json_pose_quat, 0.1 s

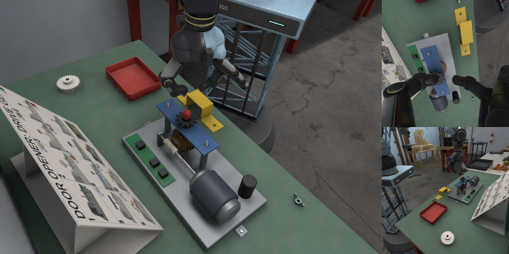R 672 71 200, 0 0 -100, -75 67 0, 29, tips 0 -27 158, 30 123 159, 0 25 160, -30 124 157. Camera 1167 286 676, -61 -26 -75, -46 89 7
{"arm": {"position": [0.672, 0.071, 0.200], "rotation": [0.002, -0.409, 0.913, -0.001], "gripper": 0.029, "thumb": [0.000, -0.027, 0.158], "index": [0.030, 0.123, 0.159], "middle": [0.000, 0.025, 0.160], "ring": [-0.030, 0.124, 0.157]}}

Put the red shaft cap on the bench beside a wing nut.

{"arm": {"position": [0.694, 0.076, 0.209], "rotation": [0.001, -0.473, 0.881, 0.000], "gripper": 0.028, "thumb": [0.000, -0.028, 0.158], "index": [0.030, 0.125, 0.157]}}
